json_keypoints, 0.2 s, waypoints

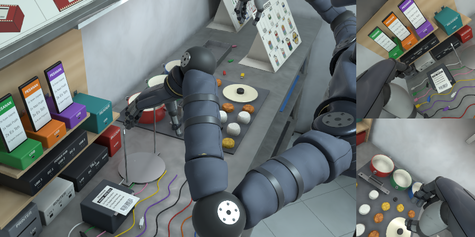R 443 -420 402, 0 0 -100, 100 0 0, 30, tips 15 24 124, 21 69 126, 4 69 125, -12 70 122, -28 72 109. L 473 269 376, 0 0 -100, -100 0 0, 96, tips 15 12 123, 21 -106 124, 4 -106 125, -13 -107 122, -28 -104 102. Base. Camera 100 1030 973, 32 -76 -56, -92 -40 2
{"right": {"points": [442.7, -419.8, 521.8, 418.0, -419.5, 401.8, 467.9, -419.5, 401.9], "thumb": [14.8, 24.2, 124.4], "index": [20.9, 68.9, 125.7], "middle": [4.1, 69.2, 125.4], "ring": [-12.4, 69.8, 121.8], "little": [-27.6, 72.1, 109.3]}, "left": {"points": [473.2, 268.5, 495.6, 415.2, 268.8, 375.6, 531.2, 268.8, 375.6], "thumb": [15.1, 12.0, 123.1], "index": [21.1, -105.7, 124.2], "middle": [4.0, -106.2, 125.3], "ring": [-12.5, -106.9, 121.5], "little": [-28.1, -104.4, 102.2]}, "base": [0.0, 0.0, 0.000]}

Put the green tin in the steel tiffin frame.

{"right": {"points": [445.3, -417.5, 521.1, 420.3, -417.5, 401.1, 470.3, -417.5, 401.1], "thumb": [15.0, 24.7, 124.6], "index": [20.9, 69.0, 125.7], "middle": [4.0, 69.5, 125.5], "ring": [-12.5, 69.8, 121.8], "little": [-27.7, 72.1, 109.2]}, "left": {"points": [474.5, 270.4, 494.5, 416.3, 270.3, 374.6, 532.3, 270.4, 374.4]}, "base": [0.1, 0.0, 0.097]}
